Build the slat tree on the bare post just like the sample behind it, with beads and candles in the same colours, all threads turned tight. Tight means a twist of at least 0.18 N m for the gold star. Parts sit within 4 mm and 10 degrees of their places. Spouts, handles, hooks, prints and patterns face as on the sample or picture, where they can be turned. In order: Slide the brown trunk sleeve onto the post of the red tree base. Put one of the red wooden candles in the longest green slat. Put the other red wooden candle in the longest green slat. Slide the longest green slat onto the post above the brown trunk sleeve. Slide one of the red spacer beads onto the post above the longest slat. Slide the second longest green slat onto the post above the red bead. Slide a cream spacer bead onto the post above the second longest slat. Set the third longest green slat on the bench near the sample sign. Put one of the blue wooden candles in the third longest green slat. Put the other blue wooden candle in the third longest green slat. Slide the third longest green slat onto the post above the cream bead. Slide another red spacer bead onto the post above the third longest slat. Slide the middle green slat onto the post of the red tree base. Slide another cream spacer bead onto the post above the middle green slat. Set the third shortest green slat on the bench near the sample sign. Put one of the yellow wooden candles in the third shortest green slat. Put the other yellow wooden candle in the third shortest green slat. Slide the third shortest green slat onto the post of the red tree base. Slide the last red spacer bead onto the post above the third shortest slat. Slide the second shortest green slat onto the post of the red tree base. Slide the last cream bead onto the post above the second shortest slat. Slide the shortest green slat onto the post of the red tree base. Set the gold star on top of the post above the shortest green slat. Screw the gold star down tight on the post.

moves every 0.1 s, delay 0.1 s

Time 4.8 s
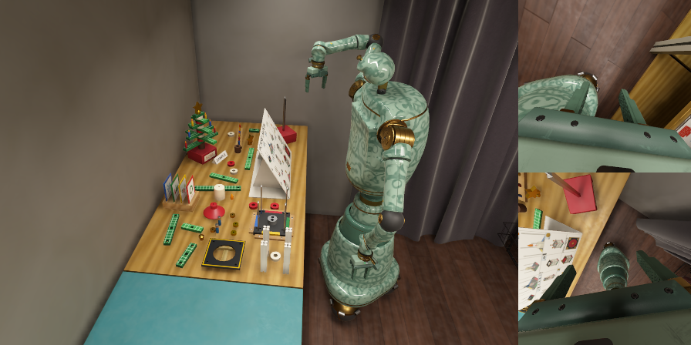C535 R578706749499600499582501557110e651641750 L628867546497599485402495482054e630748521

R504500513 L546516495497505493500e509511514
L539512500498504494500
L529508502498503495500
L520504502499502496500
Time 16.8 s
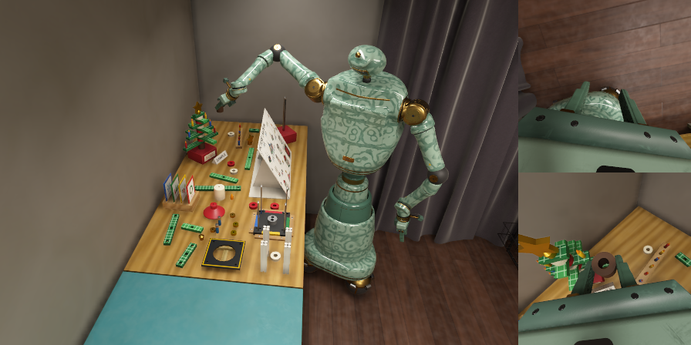C535 R442725730443571542559500581038e524654748 L700873628519598495451505413054e708752607

R496495499500495500500
R498497500500498500500
R499498500500499500500
hold
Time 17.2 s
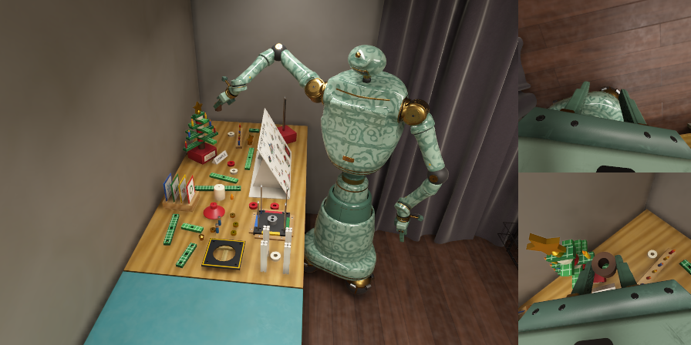C535 R441724730441571539555500583038e525654749 L700873628519598495451505413054e708752607

hold
hold
B500503494
B500508484
B501514472
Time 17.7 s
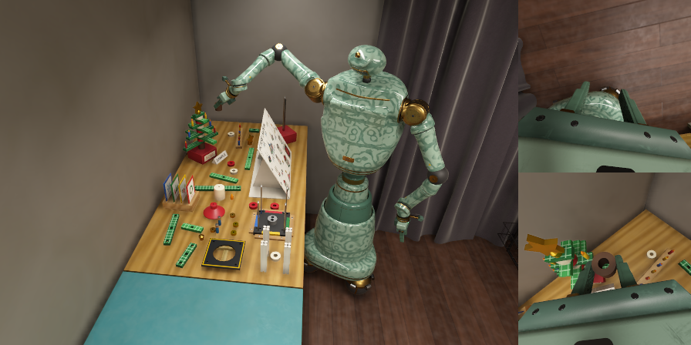C535 R443724733442571540557500582038e527654750 L700872626519598494449505414054e708752605

B501519461
R501499499 B502524450
B502528441
B502531433
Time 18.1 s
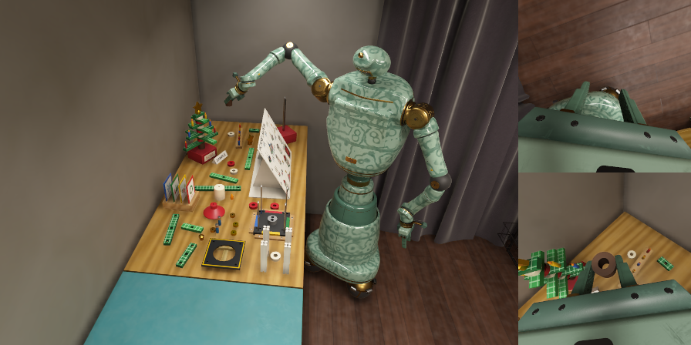C535 R460724753448571548568500574038e546654758 L700873611518598492437505422054e705752589

B503534428
B504537423
B504538421
B503538420
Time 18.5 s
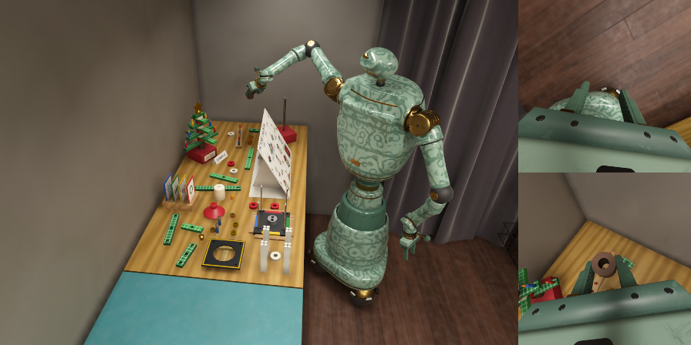C535 R494724779460571558582500557038e579654765 L696873587516598488422505438054e695752565

B503538421
B503537424
B503535428
B503531435
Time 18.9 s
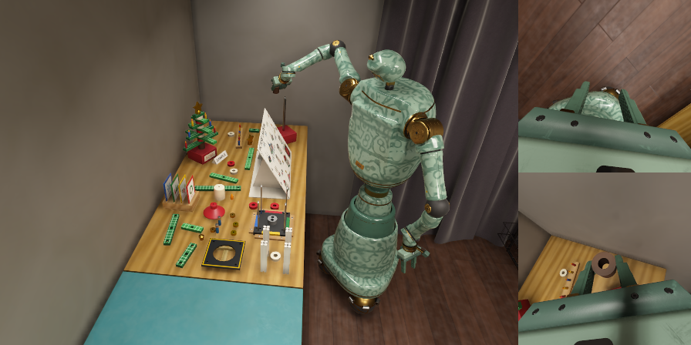C535 R533724797474571566593500537038e613654765 L687873565513598485410505457054e681752544

B502527442
B501523452
B501518462
B501513473
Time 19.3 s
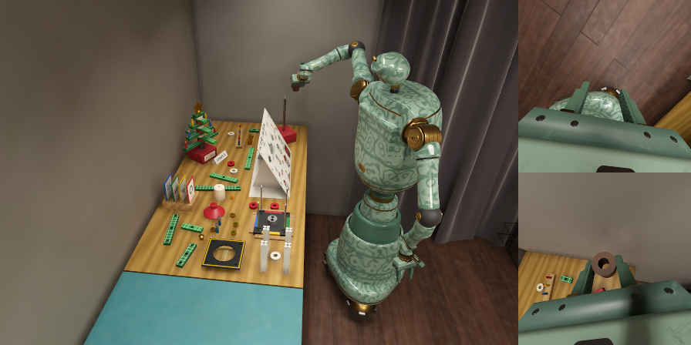C535 R560724804484571569597500523038e634654761 L678873552510598483404505471054e669752532

B500507485
hold
hold
hold
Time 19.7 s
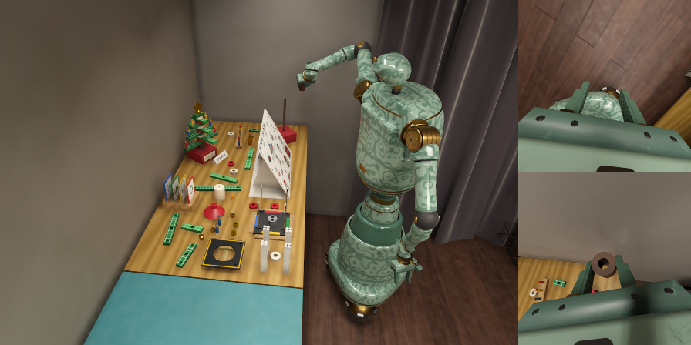C535 R565724806486571569598500520038e638654760 L676873550510598483404505474054e667752530

hold
hold
hold
hold
R498497501500497500500
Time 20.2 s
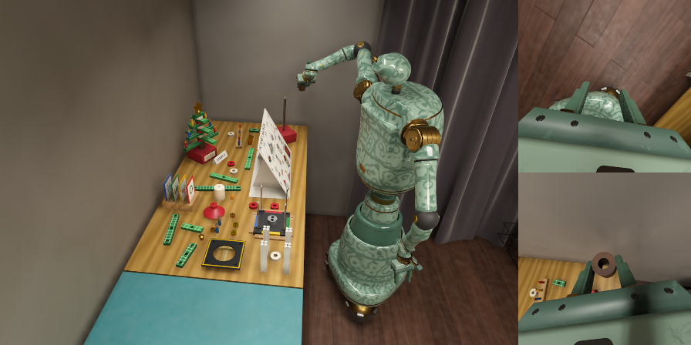C535 R565724805486571569598500520038e638654760 L676873550510598483404505474054e667752530

R496495502500494500500
R493491505500490500500
R490488507500486500500
R488486508500483501500
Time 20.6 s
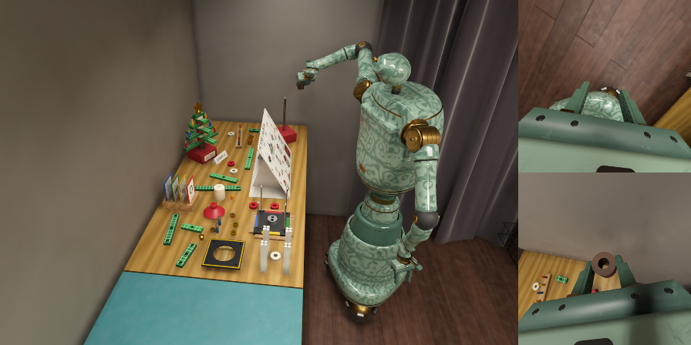C535 R562721807477571567594499533038e640654759 L676873550510598483404505474054e667752530

R486486508500482501500
R486486508500481500500
R485486508500481500500
R485486508500481501500
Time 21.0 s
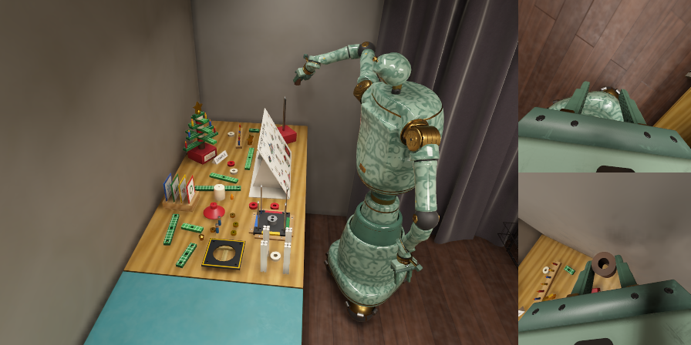C535 R556715811460571557582500558038e644655759 L676873550510598483404505474054e667752530

R484487507501481501500
R484487506501481500500
R484487505500481500500
R484487504500481500500
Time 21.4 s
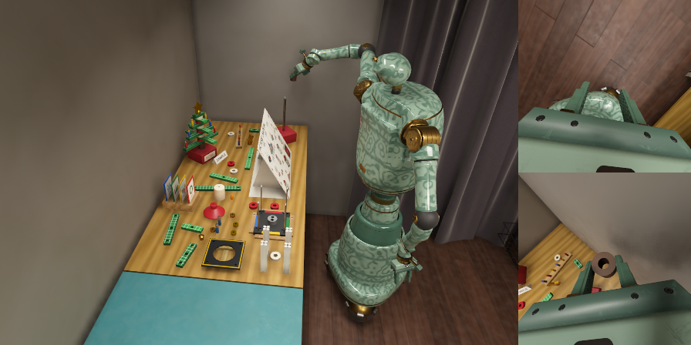C535 R549710813445571544563500578038e644658761 L676873550510598483404505474054e667752530

R483487502501481501500
R483487497501481501500
R484488492500480500500
R488490485500480500500
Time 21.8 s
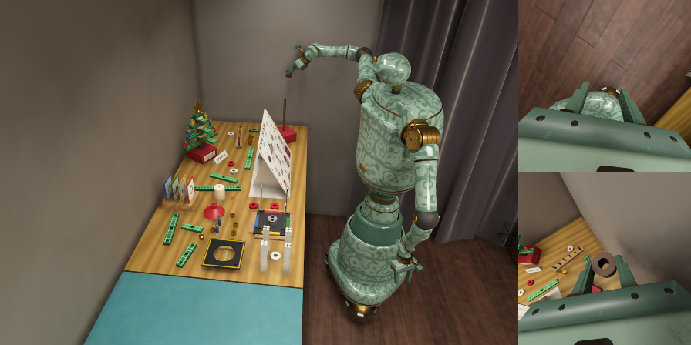C535 R542705812435571527539500592038e641664763 L676873550510598483404505474054e667752530

R492493480501481500500
R497496477501481501500
R500497476500481500500
R502499476500481500500
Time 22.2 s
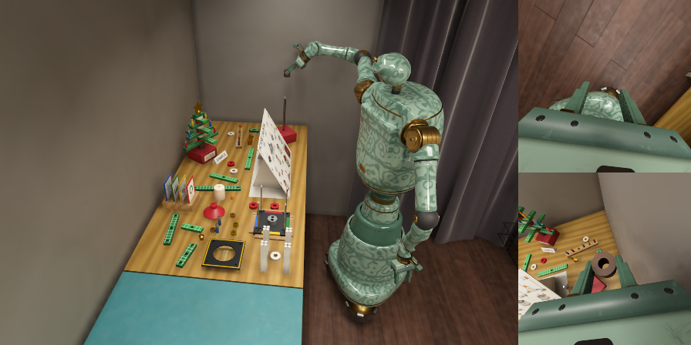C535 R540703803430571509512500599038e642668764 L676873550510598483404505474054e667752530

R502500476500481500500
R504501476500481500500
R505501476500480500500
R506501477500480500500
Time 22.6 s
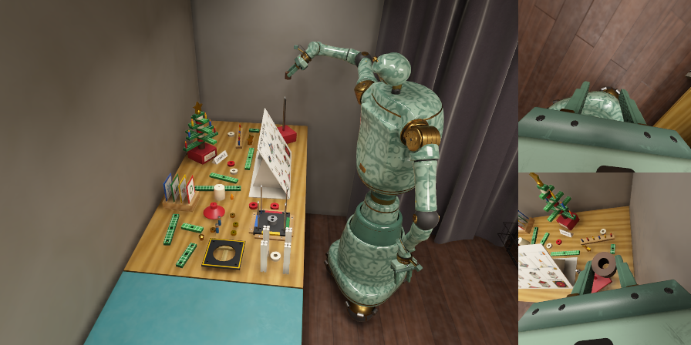C535 R541703793430570489484500599038e643670764 L676873550510598483404505474054e667752530

R506502477500481500500
R506503476500481500500
R507503475500481500500
R508505473500481500500
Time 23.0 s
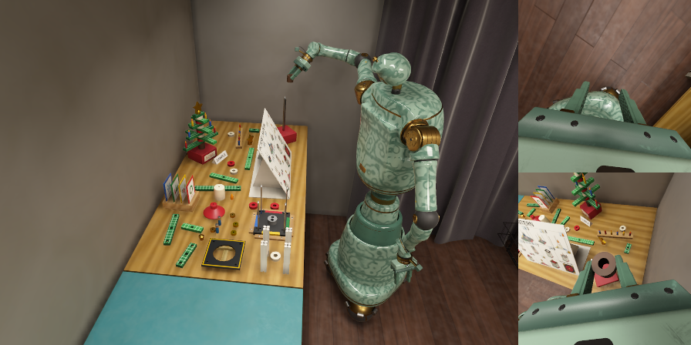C535 R544704783436570470457500590038e643672765 L676873550510598483404505474054e667752530

R509507471500482500500
R510511469500483500500
R511514469500484499500
R509519474500488499500e505507500
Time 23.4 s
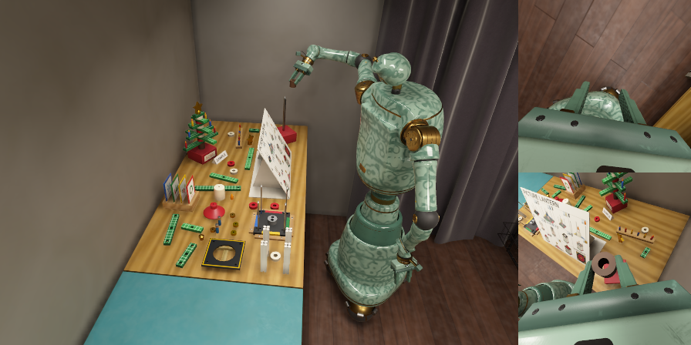C535 R548709770446571455436500577038e644673765 L676873550510598483404505474054e667752530

R507522480500492500500
R504520488500495500500
R502515495
R501508498
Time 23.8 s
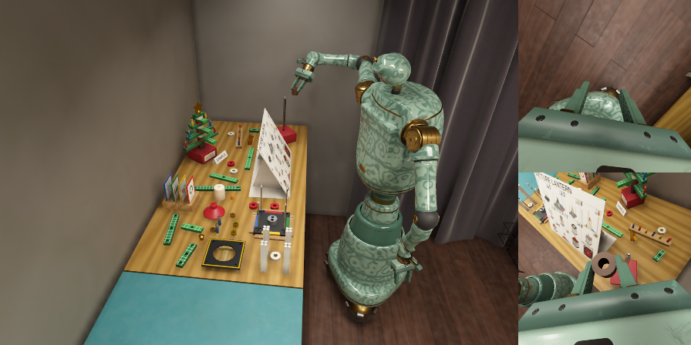C535 R550717764450571450430500571038e645675765 L676873550510598483404505474054e667753530

hold
hold
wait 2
R492500503
R484501506
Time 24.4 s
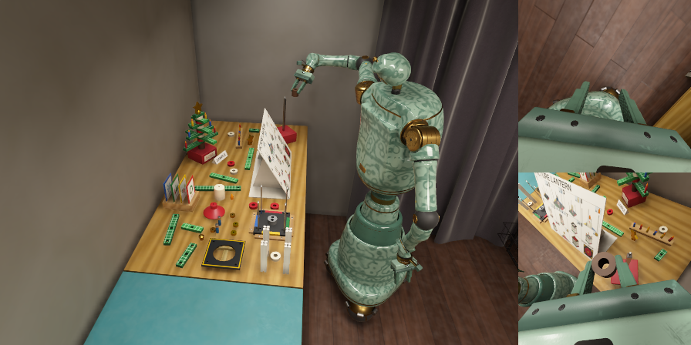C535 R550718764450571450430500571038e644676765 L676873550510598483404505474054e667753530

R476503509
R473503510
R476504509
R481505507
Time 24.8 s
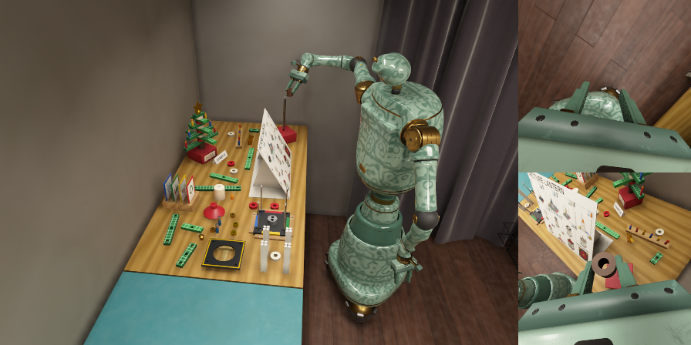C535 R540719768450571450430500571038e633678766 L676873550510598483404505474054e667753530

R490509504
R497511501
R500512500
R500512500
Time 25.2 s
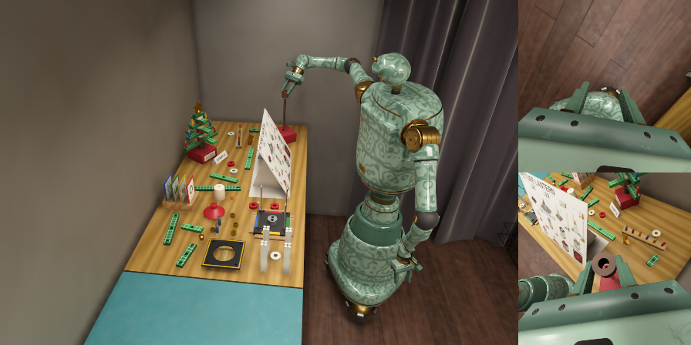C535 R536723769450571450430500571037e629679766 L676873550510598483404505474054e667753530

R500514500
R500517500
R500525500
R500533500
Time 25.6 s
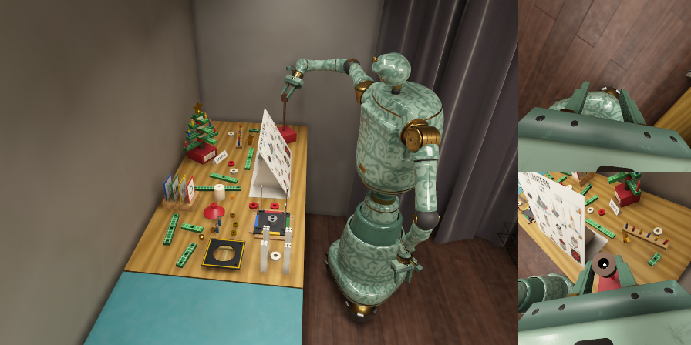C535 R536730769450571450430500571037e628680766 L676873550510598483404505474054e667753530

R500538500
R500539500
R500539500
R500539500
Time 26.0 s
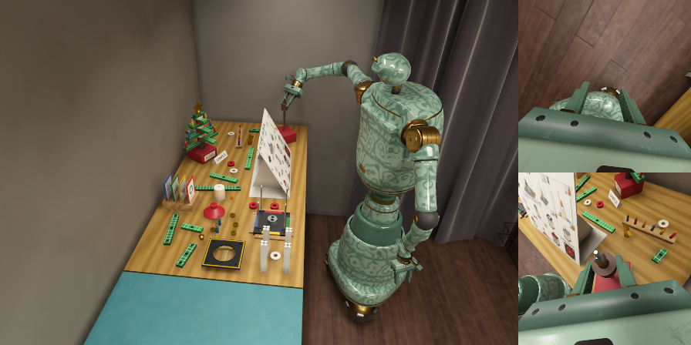C535 R536746769450571450430500571037e624684766 L676873550510598483404505474054e667753530

R500539501
R500539500
R500539500
R500538500
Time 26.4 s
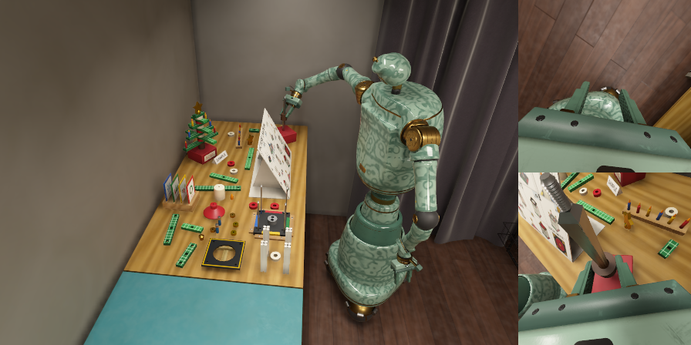C535 R537763769450571450429500571037e616688765 L676873550510598483404505474054e667753530

R499534500
R499528500
R500520500
R500514500
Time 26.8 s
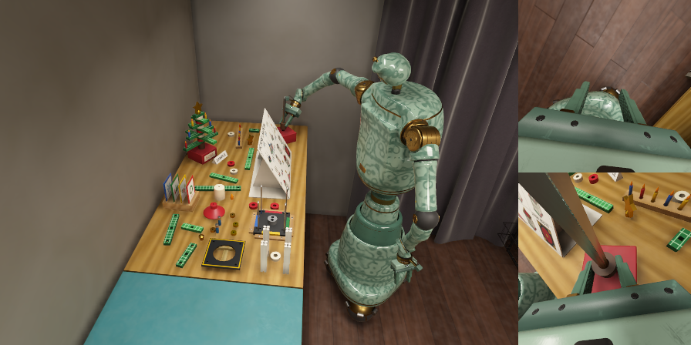C535 R536777770450571450429500571037e608693762 L676873550510598483404505474054e667753530

hold
hold
R501503500500500500500
hold
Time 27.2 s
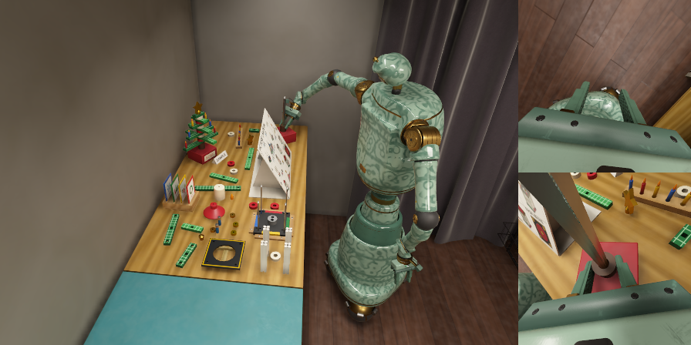C535 R536778770450571450430500571037e607693762 L676873550510598483404505474054e667753530

hold
R500502500
R500501500500500499513
hold
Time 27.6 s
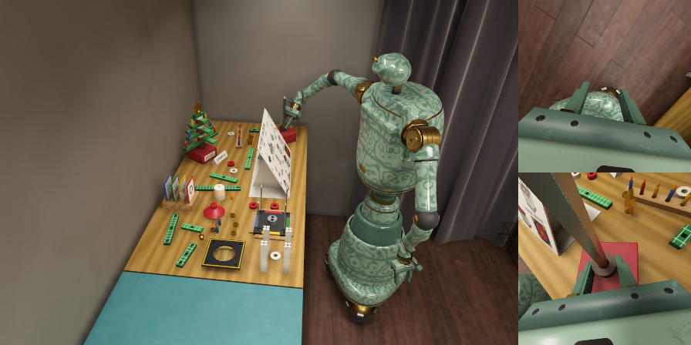C535 R536778770450571450430500571037e607693762 L676873550510598483404505474054e667753530

R500500500
hold
R501497500
R505493504
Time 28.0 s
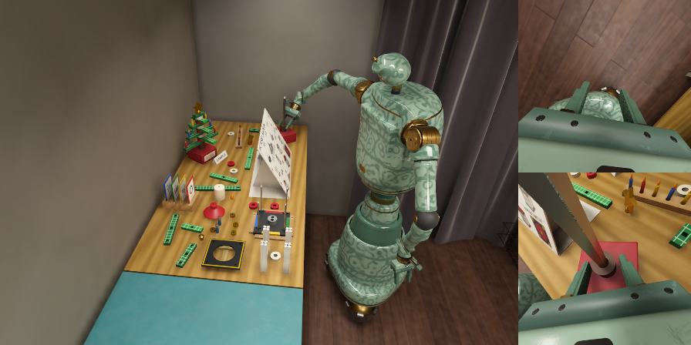C535 R536779770450571450430500571050e607693762 L676873550510598483404505474054e667753530

R509487508
R511478511
R511470510
R508460507500502499500
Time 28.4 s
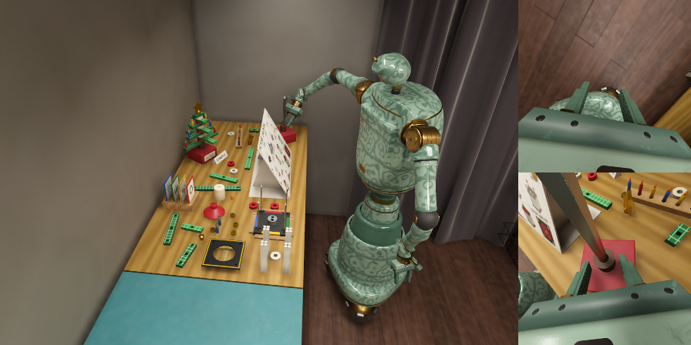C535 R540772773450571451430500571050e614689764 L676873550510598483404505474054e667753530

R505451504501504498500
R504446504503507497500
R504444504504509496477e535478501
R506444506504511494500
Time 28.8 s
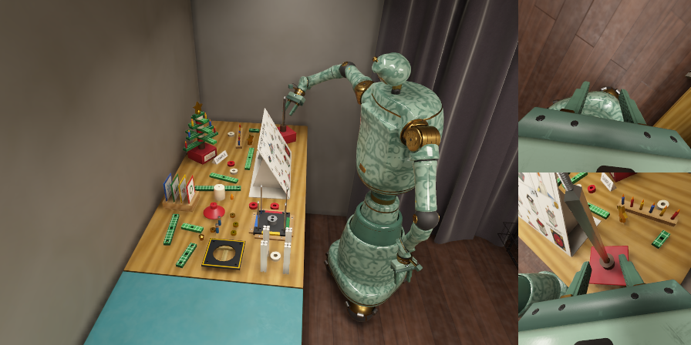C535 R542751775448574457436500577050e629680766 L676873550510598483404505474054e667752530

R508446508504513493500
R511451510504513493500
R513456511503512494500
R514465512502510494500
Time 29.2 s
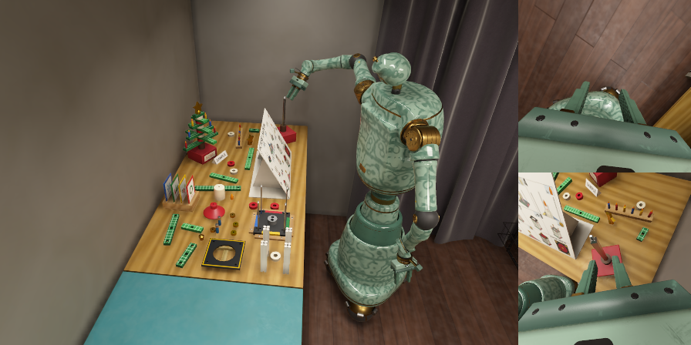C535 R546729779449581472451499587027e638668764 L676873550510598483404505474054e667752530

R514474511501508495500
R512484509501506497500
R509491507501504498500
R505496504
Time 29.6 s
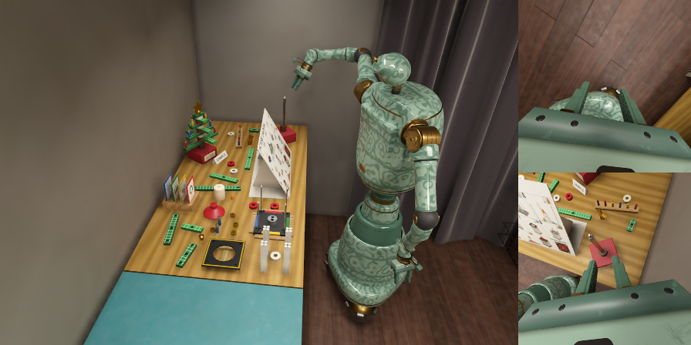C535 R551719784451585480461500592027e642662762 L676873550510598483404505474054e667752530

hold
hold
hold
B501498503
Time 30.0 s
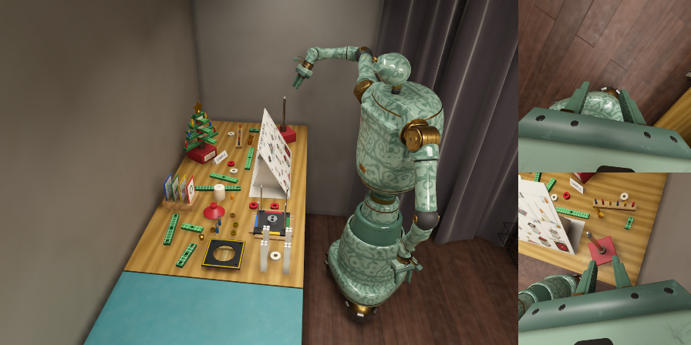C535 R552719784452585480462500592027e642662762 L676873550510598483404505474054e667752530

B503493513
B506486528
B509480543
B513474555
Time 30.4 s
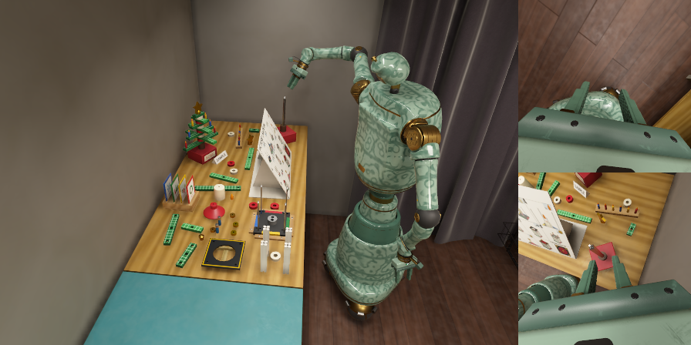C535 R537718780453585477455500589027e629662765 L679873556511598484406505467054e671752535

B515469564
B517466571
B517464574
B518464574
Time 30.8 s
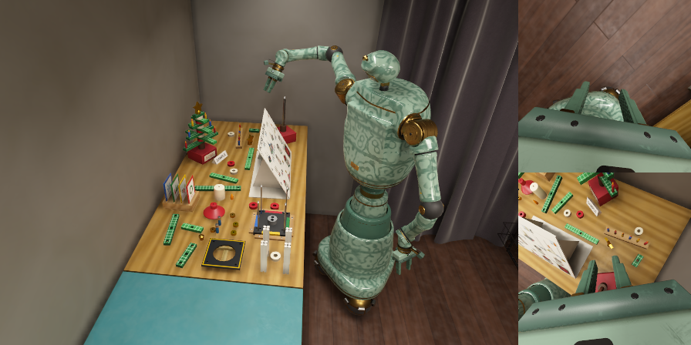C535 R499719764459585468438500578027e592662767 L684873572514598486415505448054e680752551

B517466570
B515470564
B512474554
R502498500 B510479543
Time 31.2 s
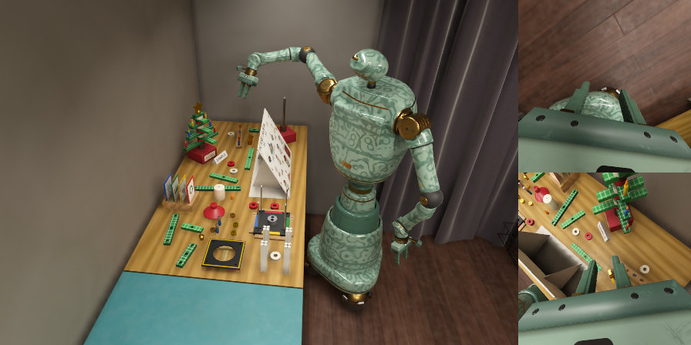C535 R468719741466586461424500565027e558662763 L685873589517598489426505433054e686752567

B506486529
B503494513
hold
hold
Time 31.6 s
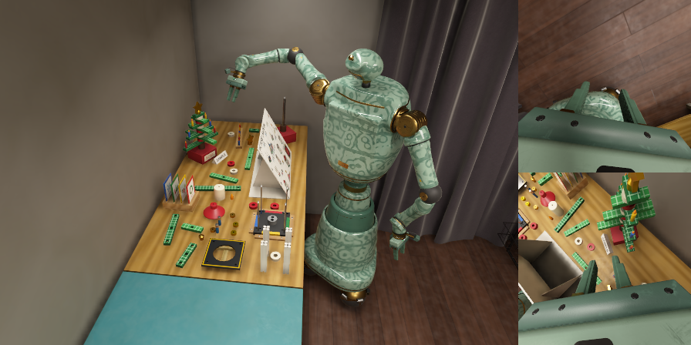C535 R460719734468585459421500561027e549662760 L685873593517598490430505429054e687752571

hold
hold
hold
hold
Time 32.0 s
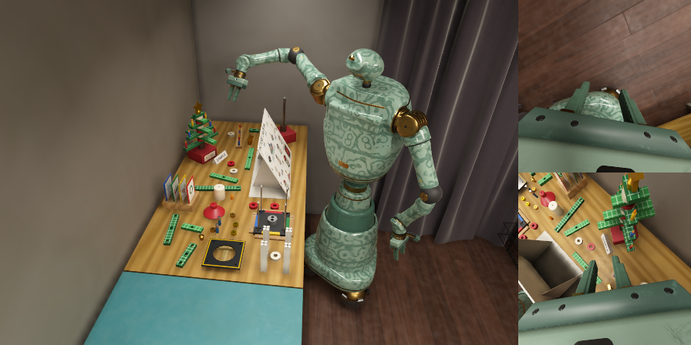C535 R460719734468585459421500561027e549662760 L685873593517598490430505429054e687752571

R503498506501502499500
R505498514502504499500
R509504524503506498500
R512513530504509496500
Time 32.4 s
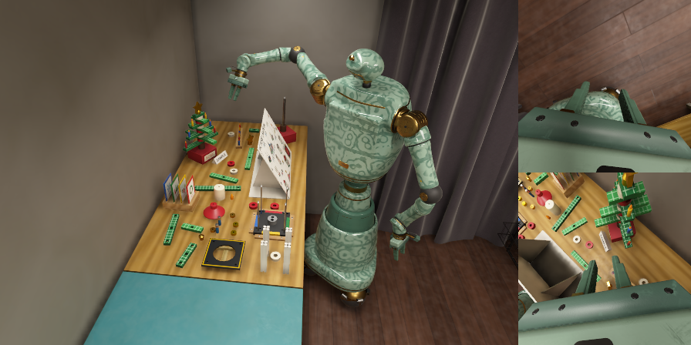C535 R462719740468587463424500565027e551661760 L685873593517598490430505429054e687752571

R511528531505512495500
R509542528505513494500
R507552522505514493500
R505555517506514493500
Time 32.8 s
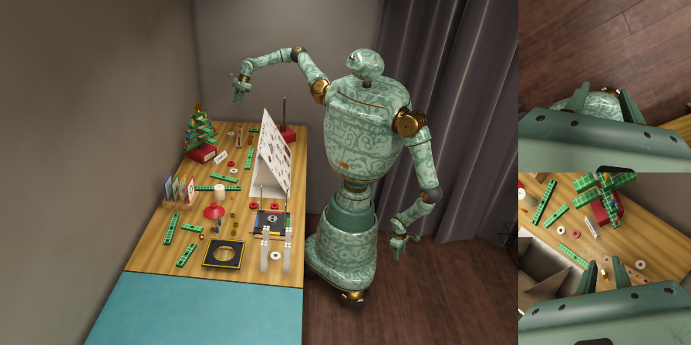C535 R466735752469592475437501578027e551662761 L685873593517598490430505429054e687752571

R504556512506514493500
R503556509505514493500
R503555506504512493500
R502553504503509495500e479523495
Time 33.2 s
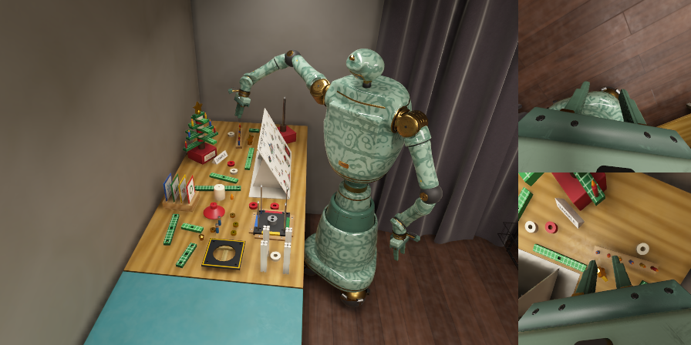C535 R467759756475596487454500589027e542668758 L685873593517598490430505429054e687752571

R501546503502506497500
R500538501501503498500
R501528501501502499500
R500519500
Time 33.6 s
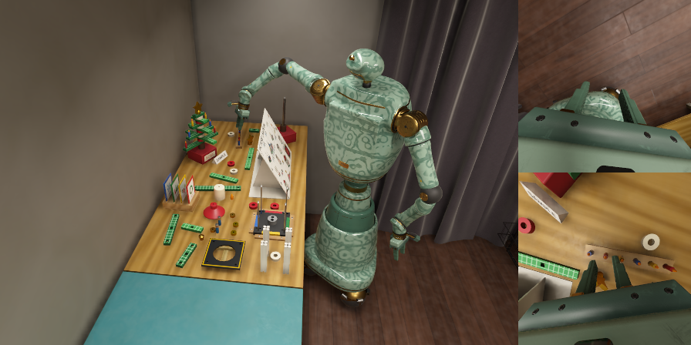C535 R468776757478597490459500591027e535676756 L685873593517598490430505429054e687752571

R500509500
hold
hold
hold
hold
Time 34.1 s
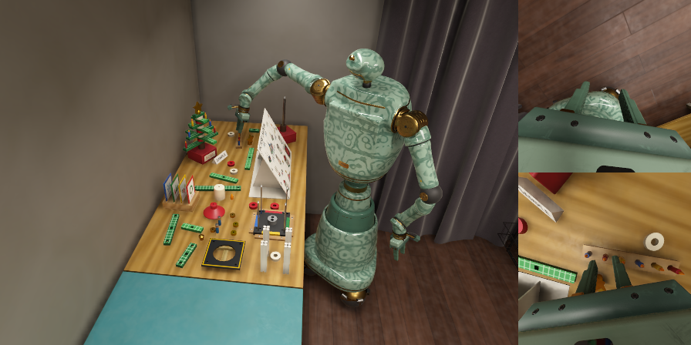C535 R468778757478597490459500591027e534678756 L685873593517598490430505429054e687752571

R501505499
R501512498
R500518498
R500521499
R500522500
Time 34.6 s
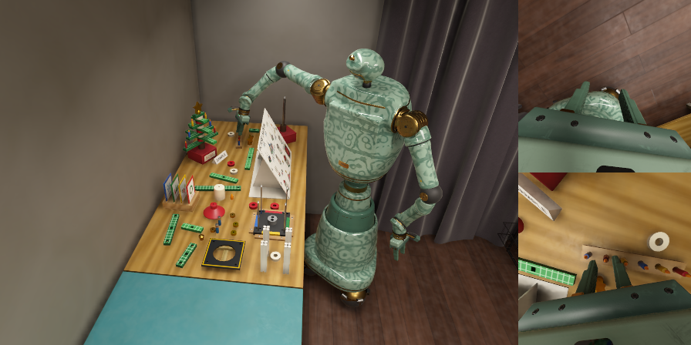C535 R468784756478597490459500591027e531681754 L685873593517598490430505429054e687752571

R500521500
R501517500
R501513500
R500507500
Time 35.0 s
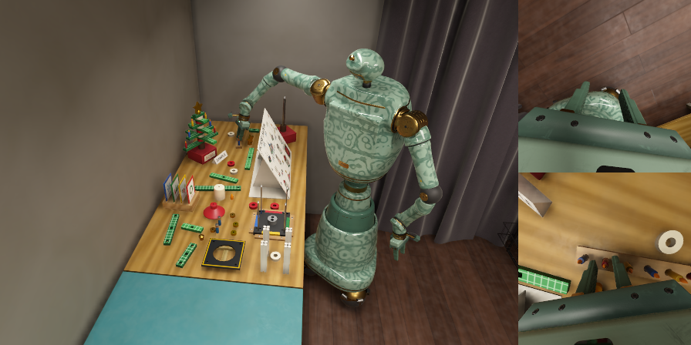C535 R468792756478597490459500591027e528686751 L685873593517598490430505429054e687752571

hold
hold
R501499500500500500472
hold
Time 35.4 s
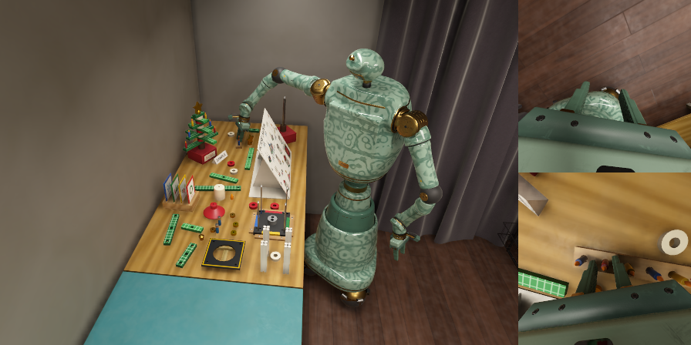C535 R468794756478597490459500591026e527686751 L685873593517598490430505429054e687752571

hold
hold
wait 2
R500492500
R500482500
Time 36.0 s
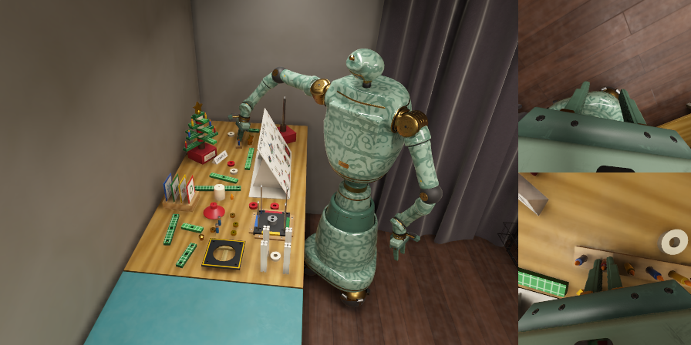C535 R468793756478597490459500591010e528686752 L685873593517598490430505429054e687752571

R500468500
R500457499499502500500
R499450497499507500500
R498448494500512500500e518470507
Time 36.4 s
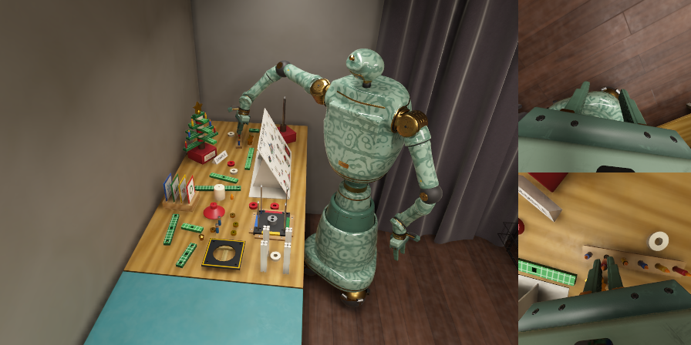C535 R468776756477597491464500593011e535675756 L685873593517598490430505429054e687752571

R496451489500516499500
R494456486499518499500
R492464483499517499500
R491470481500515500500
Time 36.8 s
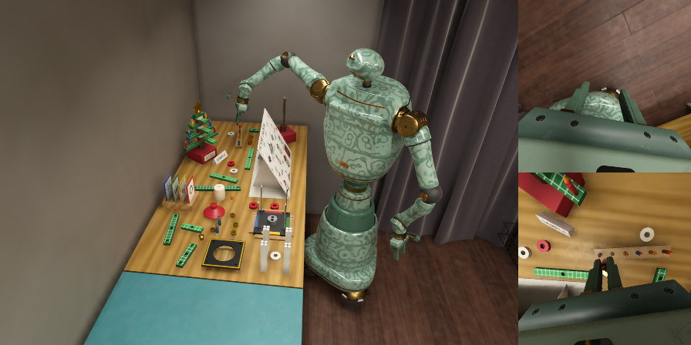C535 R466759751476597496484500599010e539666756 L685873593517598490430505429054e687752571

R492478481500513500500
R493484484499510500500
R494490488499507500500
R495494492500505500500
